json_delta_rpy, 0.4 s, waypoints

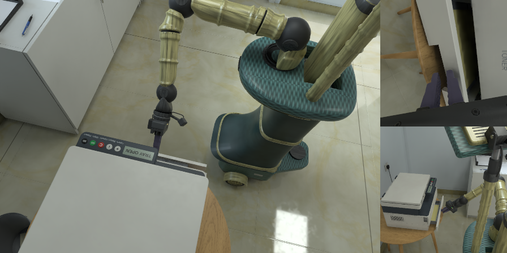R 443 391 46, -1 76 -65, 0 65 76, 12. Camera 297 769 992, 4 -47 -88, -97 -21 7

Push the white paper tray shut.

{"arm": {"position": {"x": -1.7, "y": 48.0, "z": 0.5}, "rotation": {"roll": 0.4, "pitch": -0.2, "yaw": 0.3}, "grip": 0.12}}
